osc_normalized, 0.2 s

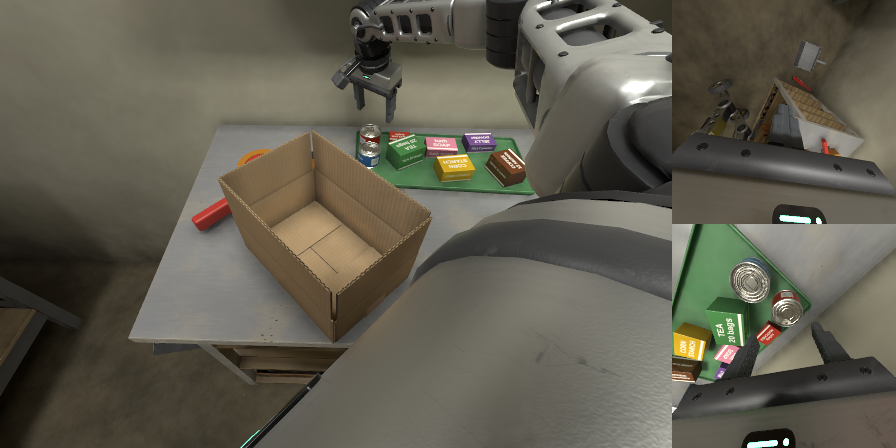R 507 -559 928, 3 -23 -97, 99 13 0, 73. L 388 352 1092, 22 -13 -97, 84 -48 26, 0. Base. Head -43 53. Camera 95 -50 1339, 44 -41 -80, -68 -73 0

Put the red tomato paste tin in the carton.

[0.042, -0.009, -0.038, -0.033, 0.000, 0.072, -0.33, 0.000, 0.000, 0.000, 0.000, 0.000, 0.000, 0.99, 0.000, 0.000, 0.000, 0.000, 0.000]
